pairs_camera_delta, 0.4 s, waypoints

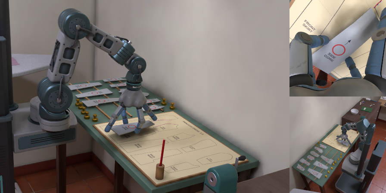R -54 117 1744, -7 93 36, 57 33 -75, 63, tips 0 -40 157, 116 0 145, 0 42 158, -112 0 148. Base. Camera 770, 7 -93 -35

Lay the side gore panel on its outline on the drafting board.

position x=+3 y=+24 z=-5 rotation rx=-0.6 ry=+4.9 rz=+1.6 grip=-15 thumb thumb_x=+0 thumb_y=+3 thumb_z=-1 index index_x=+0 index_y=+0 index_z=+0 middle middle_x=+0 middle_y=-7 middle_z=-2 ring ring_x=+0 ring_y=+0 ring_z=+0 | base forward=+0 left=+0 turn_left=+0.0
